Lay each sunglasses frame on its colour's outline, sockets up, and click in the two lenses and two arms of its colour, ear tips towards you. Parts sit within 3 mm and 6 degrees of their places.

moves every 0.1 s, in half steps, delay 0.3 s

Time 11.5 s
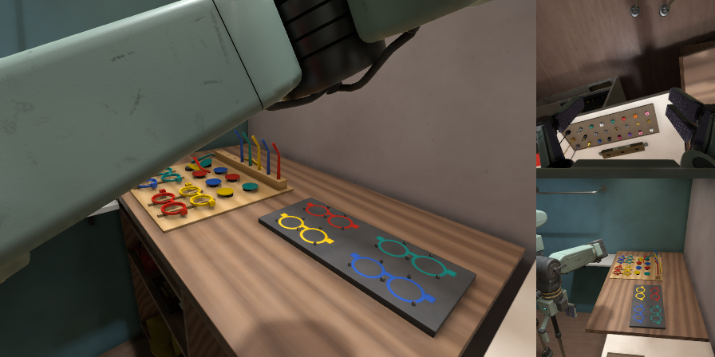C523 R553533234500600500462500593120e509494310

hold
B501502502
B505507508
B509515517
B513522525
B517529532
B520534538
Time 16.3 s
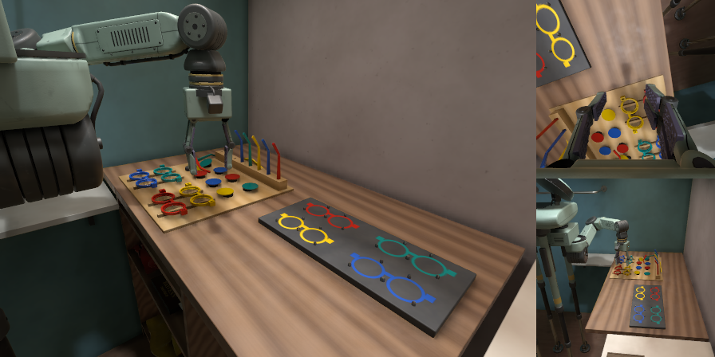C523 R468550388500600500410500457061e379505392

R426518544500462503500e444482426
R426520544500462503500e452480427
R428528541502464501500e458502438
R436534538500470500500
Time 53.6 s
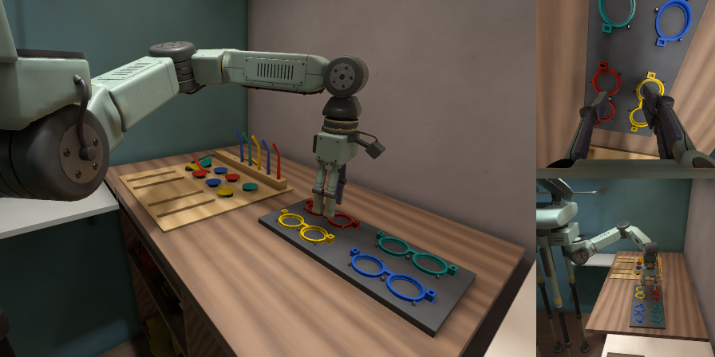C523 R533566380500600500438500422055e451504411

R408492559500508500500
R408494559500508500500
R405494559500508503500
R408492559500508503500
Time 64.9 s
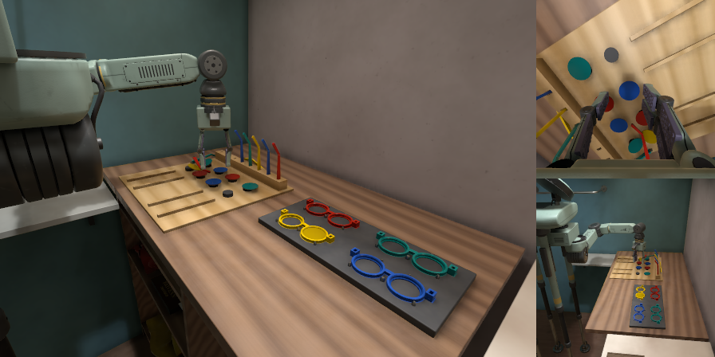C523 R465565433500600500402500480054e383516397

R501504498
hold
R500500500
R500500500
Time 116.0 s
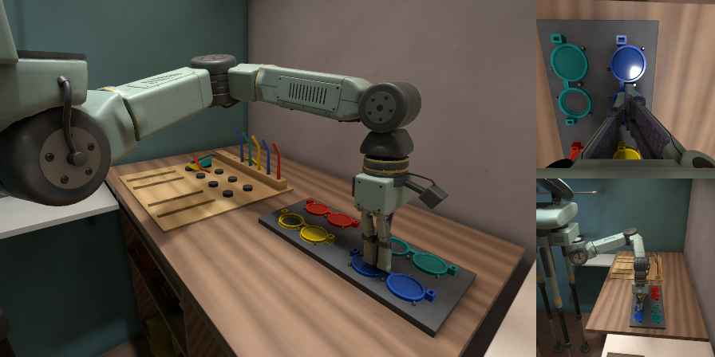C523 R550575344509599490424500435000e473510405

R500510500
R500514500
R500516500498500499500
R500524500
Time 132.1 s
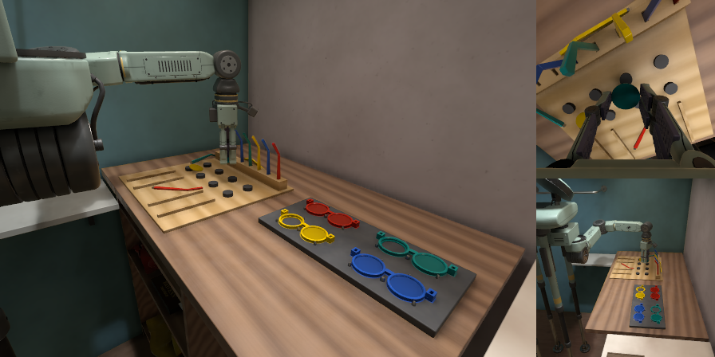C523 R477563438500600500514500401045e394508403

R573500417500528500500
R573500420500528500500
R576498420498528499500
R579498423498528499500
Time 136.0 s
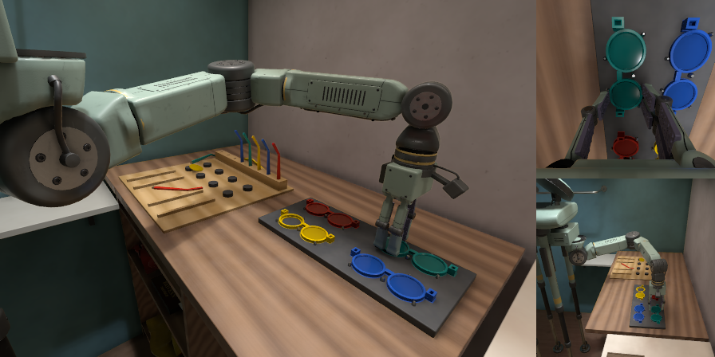C523 R564575361500600500424500435052e483512400

R508498494492500494460
R510498495491500492460
R510498495491500492467
R509498492491500492500
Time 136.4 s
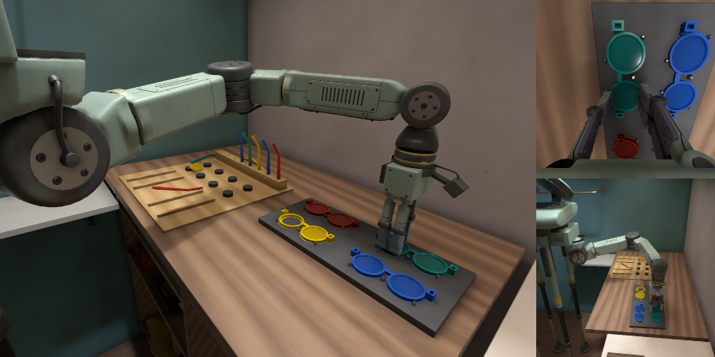C523 R565575360503600497424500435033e482513401

R509498492491500492500
R507498495492500494500
R505500497
R503502497498500499500
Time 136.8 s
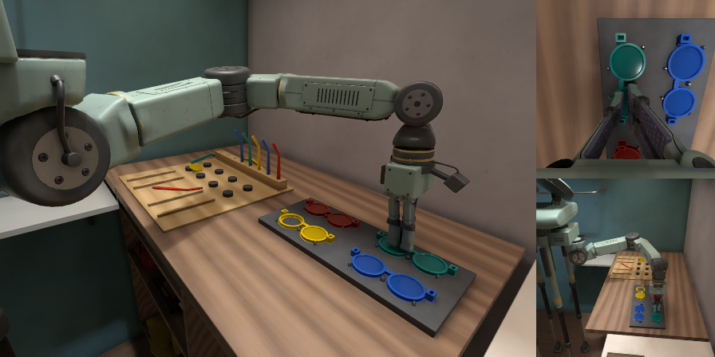C523 R567575359508599491424500435002e481514402

R501506498498500499500
R500510500
R499516502
R500518500e502520501
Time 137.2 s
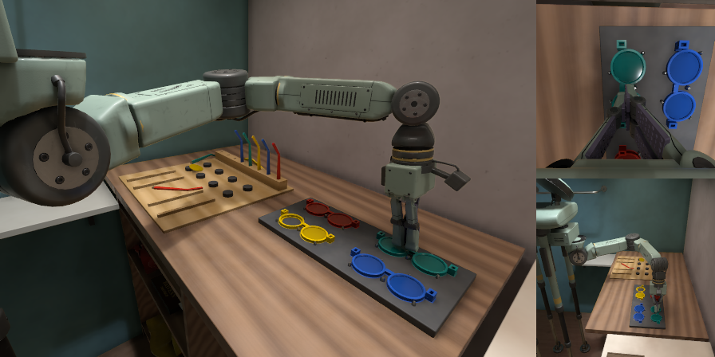C523 R568575358510599488424500435000e479516403

R500526500498500499500e502520501
R500534500497500500500e497520503
R500542500
R501548498497500500500
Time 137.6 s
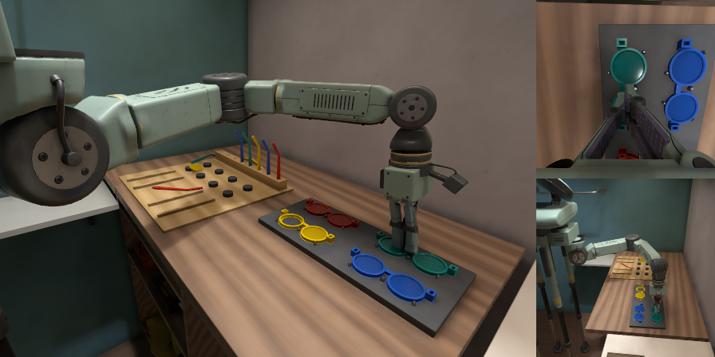C523 R568576358511599488424501435000e479518403

R501550498
hold
hold
R500544500
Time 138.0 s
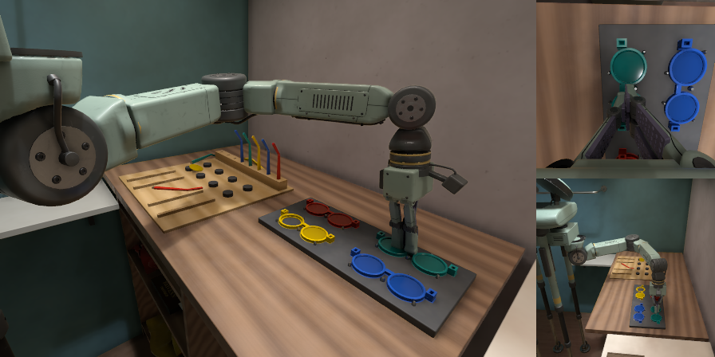C523 R568576358511599488424501435000e479518403

R500534500
R500518500497500500500
R499498502499500502500
R492478506
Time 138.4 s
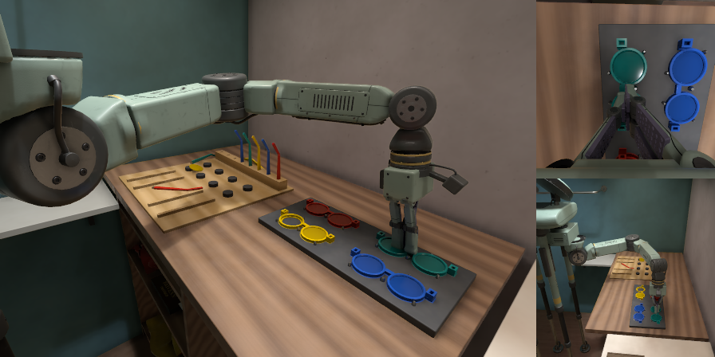C523 R568576358511599488424501435000e480518403

R480460514498496499540
R454456532500492503540
R430466548500488506540
R414482558501484508540
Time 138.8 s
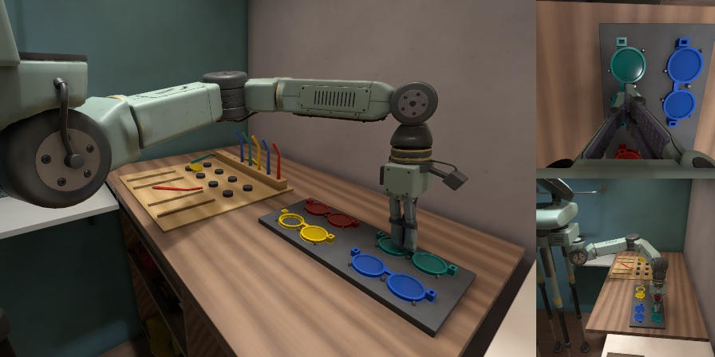C523 R567573359510599488424500435000e479517403

R406490562501482508540
R404496563502480510535
R404496563502480510500
R404496563502482510500
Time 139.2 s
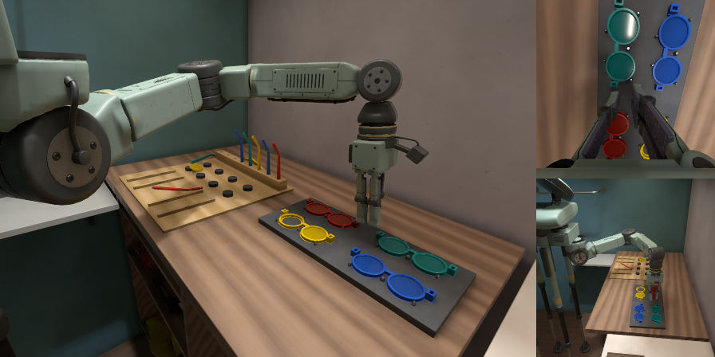C523 R549567371507599490432497427028e461512410

R403496565502482510500
R403498565502480510500
R404498563504480511500
R407496566505482510500
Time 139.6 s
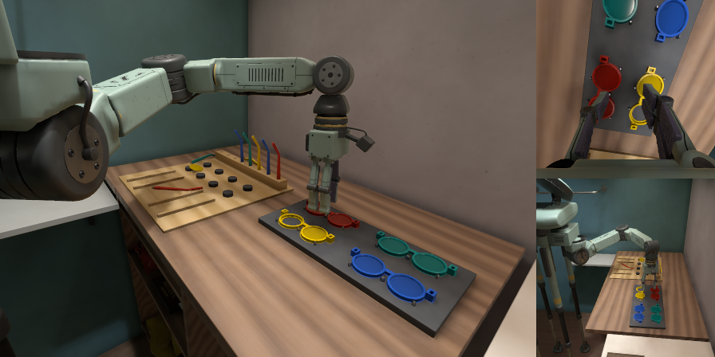C523 R528566385502600492443495418054e440509413

R410496568505482510500
R411498571504480508500e424498485
R414498574504480508500e428500483
R413496578505480510500e433496480
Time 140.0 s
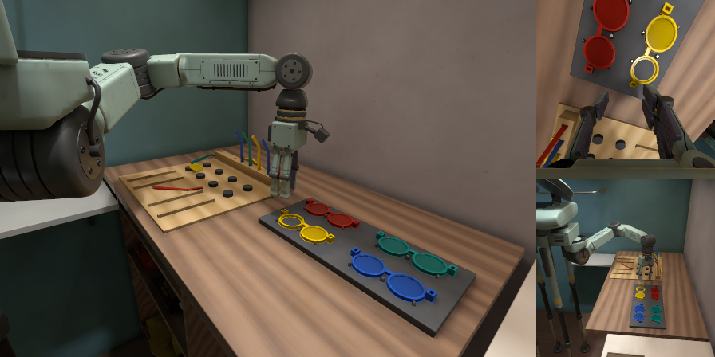C523 R509565399497600495456494410054e421507412

R417496579505480510500
R419496583506480508500
R422496583506480508500
R424496583506480508500
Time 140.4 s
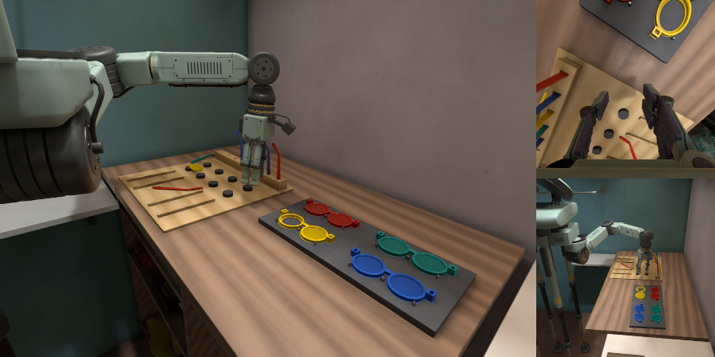C523 R492565413492600497468495405054e409507409

R425496586508480509500
R426496587508480509500
R425496588508480506500
R426496587508482506500
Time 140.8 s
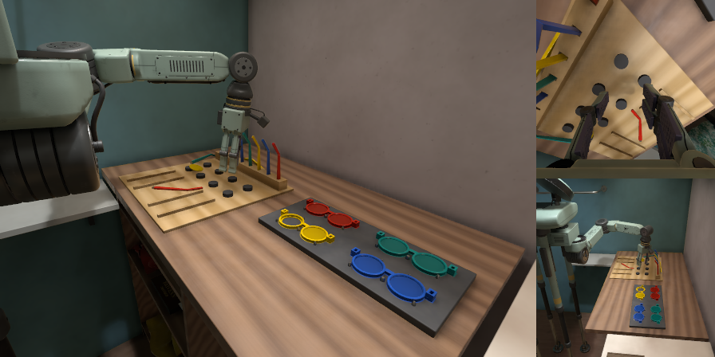C523 R474563433487599500485498401054e397505403

R425498586509482508500
R430506579508482506500
R436516572508484506500
R453526552506490505500
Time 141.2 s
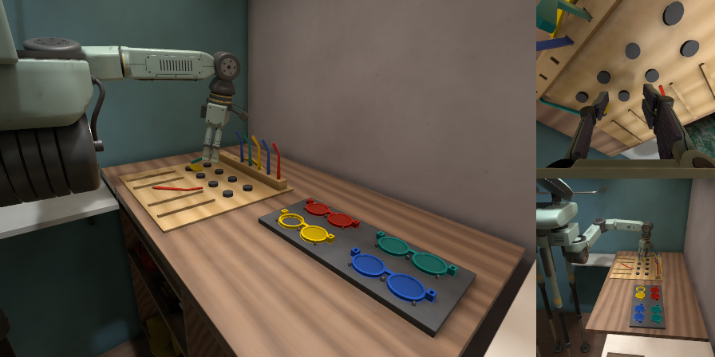C523 R458563452481598502499502400054e394504401

R471532531504494501500
R487528512
R495518503
R500508500502500501500
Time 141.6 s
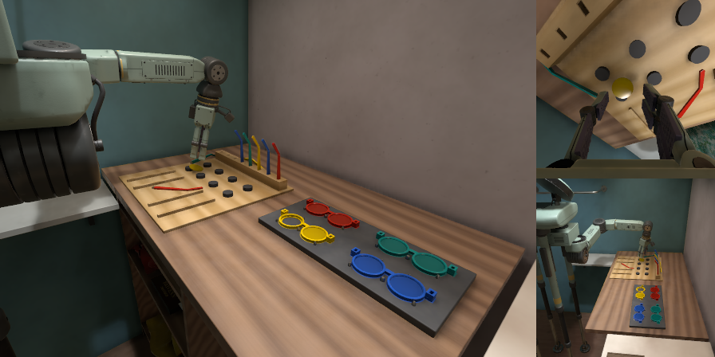C523 R447567463479598504508506400054e393507401

hold
hold
hold
R500504500500502500500
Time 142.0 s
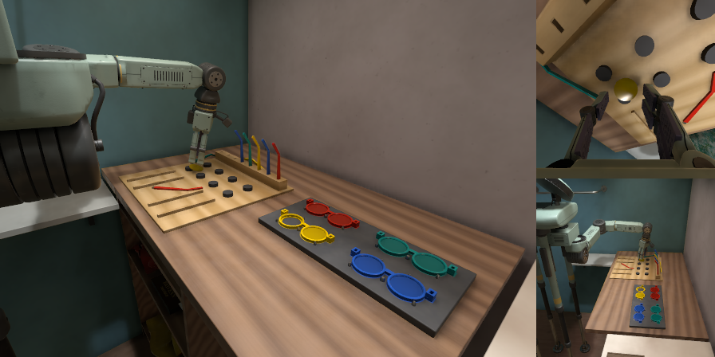C523 R447570464478597504508506401054e392508401

R498512499
R494528498499502502500
R493538499499502502500
R493532502
R494518500502502501486
